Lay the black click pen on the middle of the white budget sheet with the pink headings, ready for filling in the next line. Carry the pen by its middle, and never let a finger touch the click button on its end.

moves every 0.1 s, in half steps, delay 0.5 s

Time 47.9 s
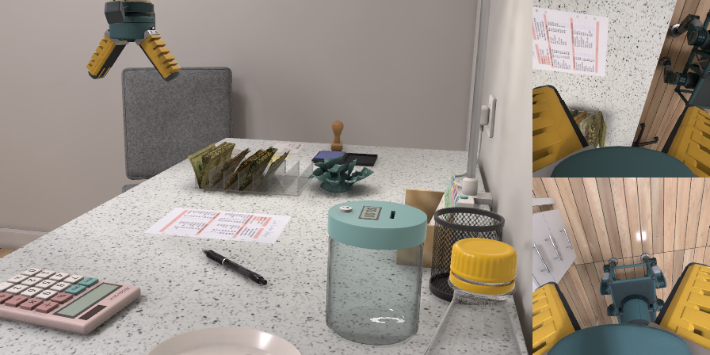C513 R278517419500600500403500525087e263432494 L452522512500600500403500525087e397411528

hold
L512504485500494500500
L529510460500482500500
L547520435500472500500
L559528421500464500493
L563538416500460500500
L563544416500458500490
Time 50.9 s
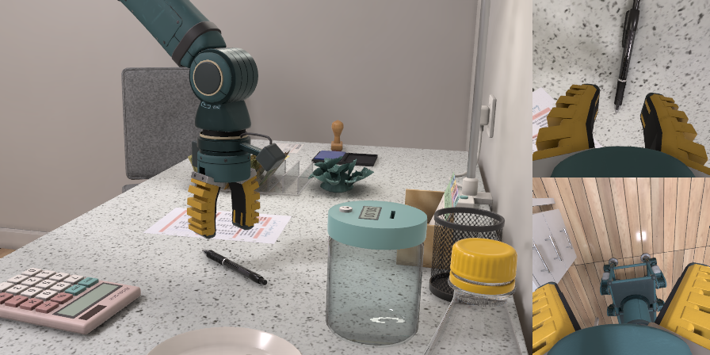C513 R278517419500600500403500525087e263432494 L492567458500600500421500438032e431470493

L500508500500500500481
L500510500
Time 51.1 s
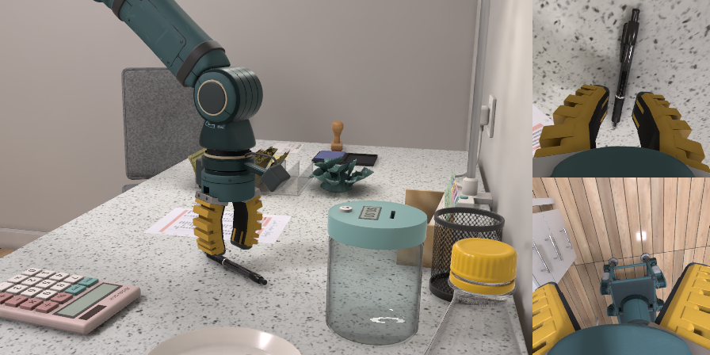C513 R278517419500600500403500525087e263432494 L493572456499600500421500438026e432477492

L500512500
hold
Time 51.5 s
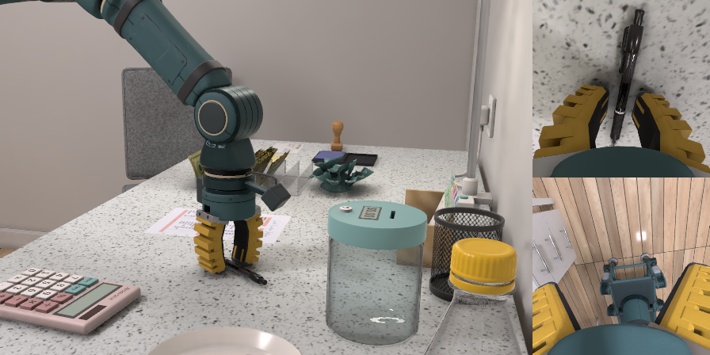C513 R277517419500600500403500525087e263432494 L493577456500600500421500438026e432481492

hold
L497510499500500500497
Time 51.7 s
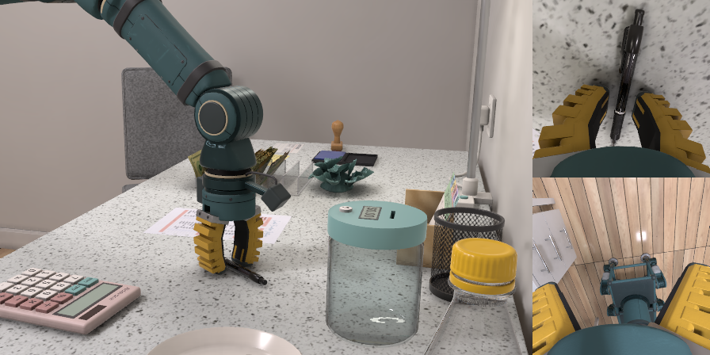C513 R277517419500600500403500525087e263432494 L493577456500600500421500438027e433481492

hold
hold
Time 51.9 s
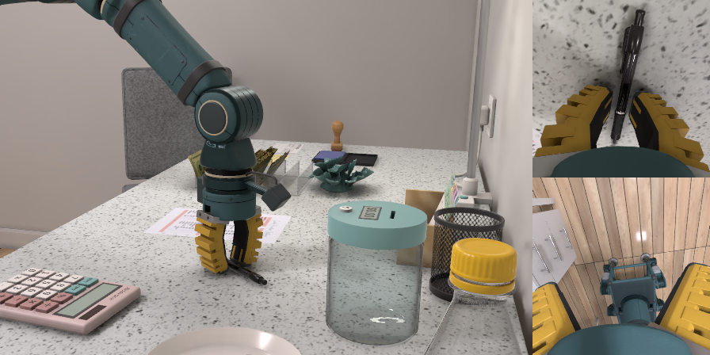C513 R277517419500600500403500525087e263432494 L493577456500600500421500438012e433482492

L497490499
L498470504
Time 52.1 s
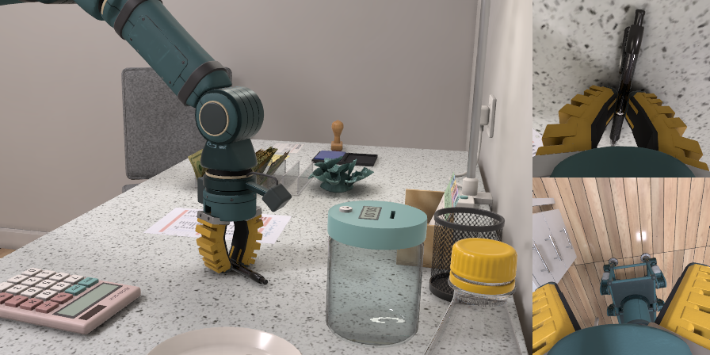C513 R278517419500600500403500525087e263432494 L493577456500600500421500438011e433482492

L495442522
L492428547500498500500
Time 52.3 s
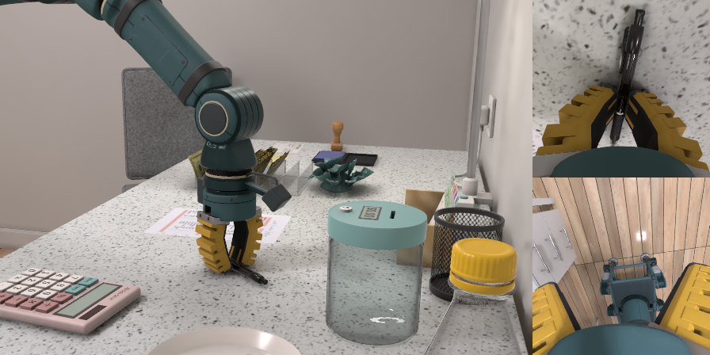C513 R277517419500600500403500525087e263432494 L493577456500600500421500438010e433482492

L489438577500496500500
L488464595
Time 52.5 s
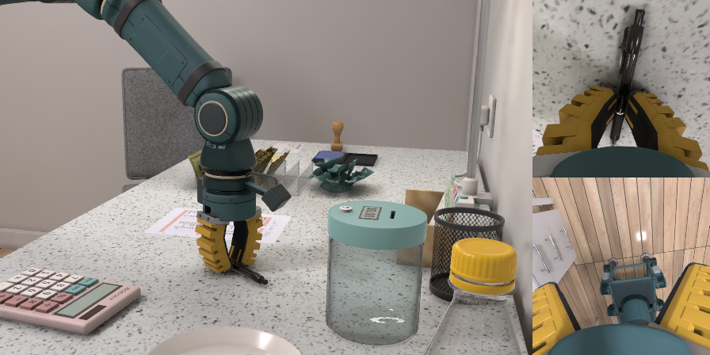C513 R277517419500600500403500525087e263432494 L493577456500600500421500438010e432481492

L488484590501496502500
L490490570
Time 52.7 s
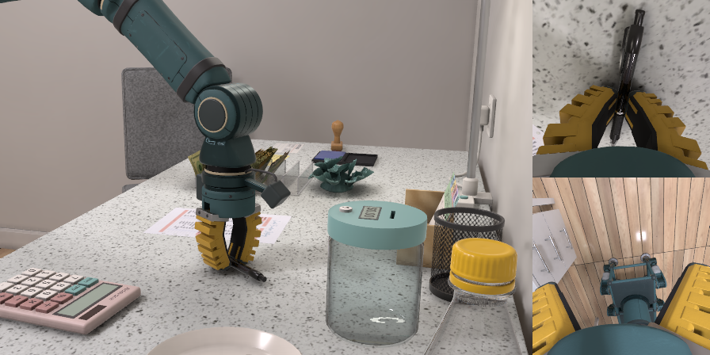C513 R278517419500600500403500525087e263432494 L493575457500600500421500438010e432479492

L492496540
hold
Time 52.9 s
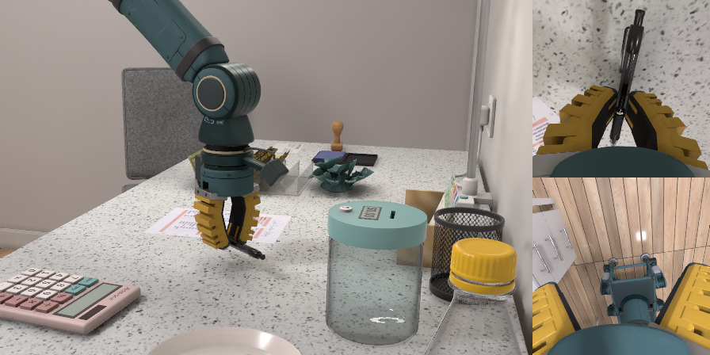C513 R278517419500600500403500525087e263432494 L492568461500600500422500438010e432470494

hold
hold
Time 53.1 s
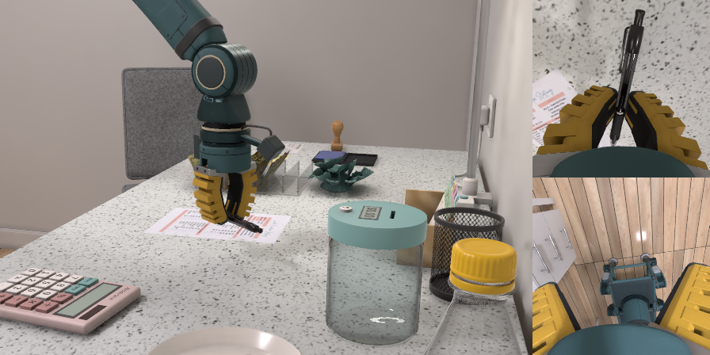C513 R278517419500600500403500525087e263432494 L491564470500600500422500437010e432462499

L497496525500498500500
L493494554
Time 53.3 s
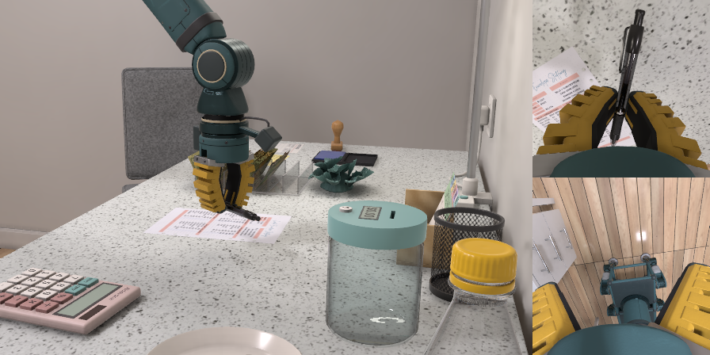C513 R278517419500600500403500525087e263432494 L490563478500600500423500436010e432458503

L489498577500498500500
L486506587500498500500
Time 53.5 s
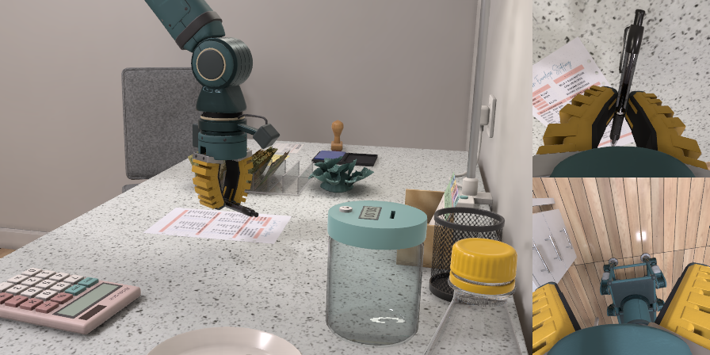C513 R278517419500600500403500525087e263432494 L489562480500600500423500436010e432457504

L488518583500496500500
L489530573
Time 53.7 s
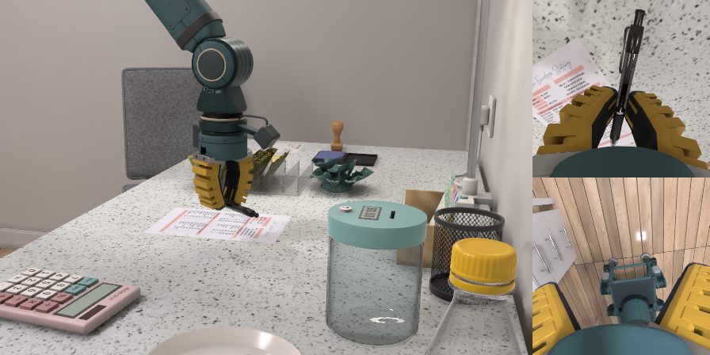C513 R278517419500600500403500525087e263432494 L489563480500600500423500436010e432457504

L492540552500498500500
L494546536
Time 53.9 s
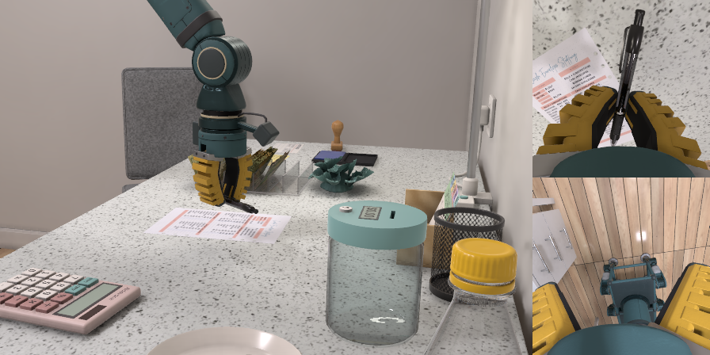C513 R278517419500600500403500525087e263432494 L489562485500600500424500435010e432454506

L497546518
L500538507
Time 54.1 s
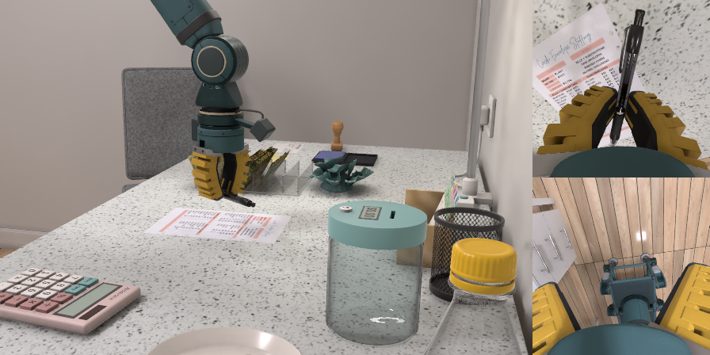C513 R278517419500600500403500525087e263432494 L488562494500600500424500435010e432452510

L498530501
L500520500
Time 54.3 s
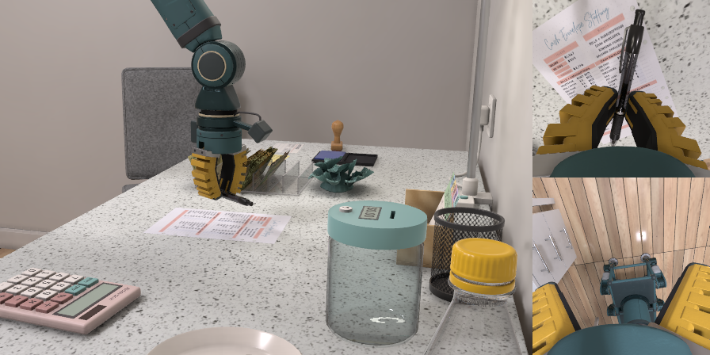C513 R278517419500600500403500525087e263432494 L487565502500600500425500434010e433452514

L500510500
hold
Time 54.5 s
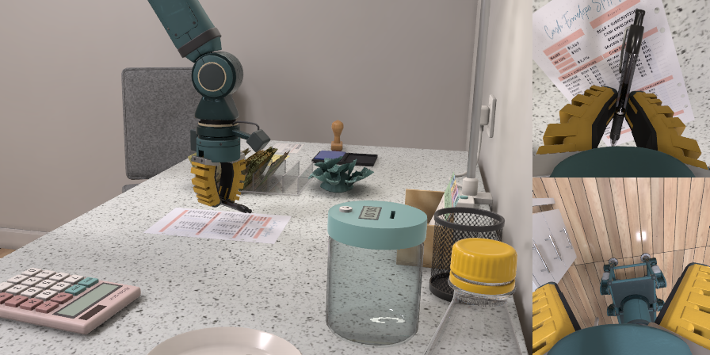C513 R278517419500600500403500525087e263432494 L486570506500600500425500434010e435454516

hold
hold
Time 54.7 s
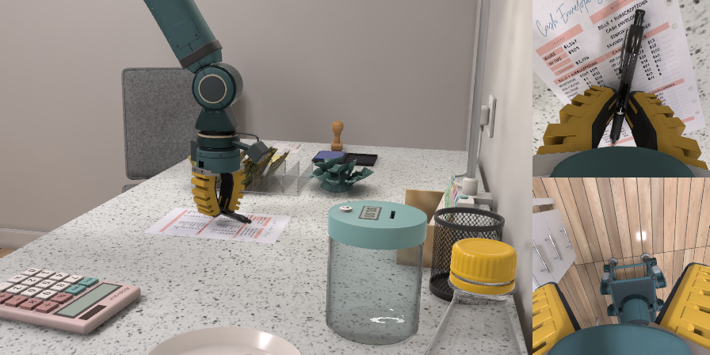C513 R278517419500600500403500525087e263432494 L486574507500600500425500433010e437457516

L500500500500498500509
hold
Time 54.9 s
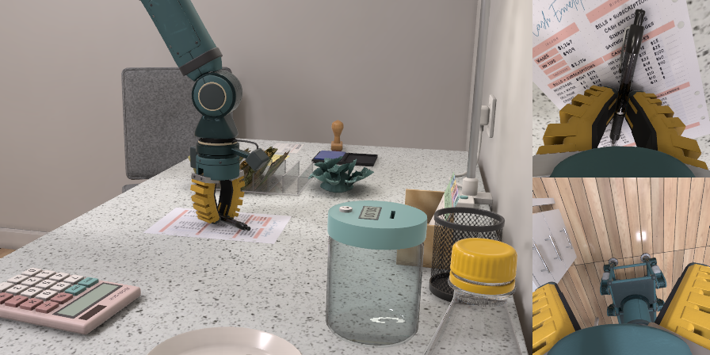C513 R278517419500600500403500525087e263432494 L486576507500600500425500434010e437459516

L500500500500500500500
hold
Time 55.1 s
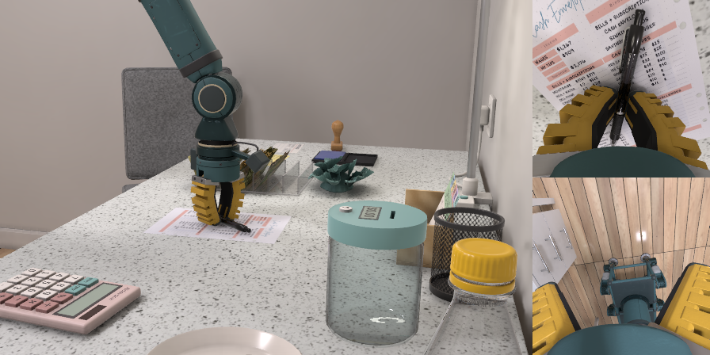C513 R278517419500600500403500525087e263432494 L486577507500600500425500434010e437459516

L500490500
L500472500
L498448501500500500519
